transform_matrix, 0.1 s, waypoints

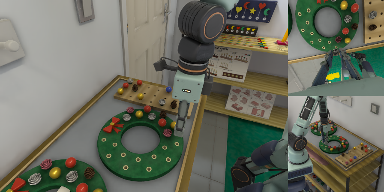R 319 262 114, 0 0 -100, 37 -93 0, 27. Base. Camera 173 592 471, 53 -61 -59, -75 -66 1
matrix: 0.929 0.371 0.003 0.319 0.371 -0.929 0.003 0.262 0.004 -0.002 -1.000 0.114; gripper: 0.027
base: 0.000 0.000 0.000

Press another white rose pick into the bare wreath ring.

matrix: 0.932 0.363 0.002 0.319 0.363 -0.932 -0.001 0.262 0.001 0.002 -1.000 0.094; gripper: 0.016
base: -0.001 0.000 0.000
